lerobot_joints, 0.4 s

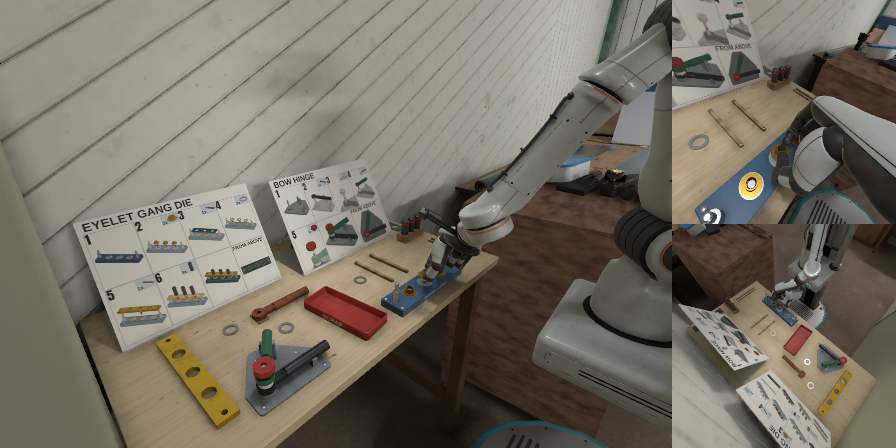R joints -33 4 144 -85 51 154, 483 91 50, 36 14 -92, 39 -92 1, 4, tips 24 48 155, 25 83 157, 10 64 89, -14 61 80, -31 59 72. Torso joints 510. Base. Camera 81 828 546, 66 -64 -39, -71 -71 -2
{"j1.pos": -33.1, "j2.pos": 4.1, "j3.pos": 144.3, "j4.pos": -84.9, "j5.pos": 51.0, "j6.pos": 154.0, "grip.pos": 3, "thumb_x.pos": 24.4, "thumb_y.pos": 48.1, "thumb_z.pos": 154.6, "index_x.pos": 25.5, "index_y.pos": 83.2, "index_z.pos": 156.9, "middle_x.pos": 9.6, "middle_y.pos": 64.1, "middle_z.pos": 89.3, "ring_x.pos": -14.2, "ring_y.pos": 60.6, "ring_z.pos": 79.6, "little_x.pos": -31.3, "little_y.pos": 59.3, "little_z.pos": 72.4, "t1.pos": 510.4, "forward.pos": 0.0, "left.pos": 0.0, "turn_left.pos": 0.0}

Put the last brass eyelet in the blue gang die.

{"j1.pos": -33.3, "j2.pos": 5.1, "j3.pos": 144.2, "j4.pos": -85.3, "j5.pos": 51.0, "j6.pos": 154.9, "grip.pos": 0, "thumb_x.pos": 24.9, "thumb_y.pos": 51.1, "thumb_z.pos": 152.6, "index_x.pos": 26.4, "index_y.pos": 80.1, "index_z.pos": 154.9, "middle_x.pos": 9.5, "middle_y.pos": 64.1, "middle_z.pos": 89.2, "ring_x.pos": -14.3, "ring_y.pos": 60.8, "ring_z.pos": 79.9, "little_x.pos": -30.8, "little_y.pos": 59.3, "little_z.pos": 72.5, "t1.pos": 510.5, "forward.pos": 0.0, "left.pos": 0.0, "turn_left.pos": 0.0}
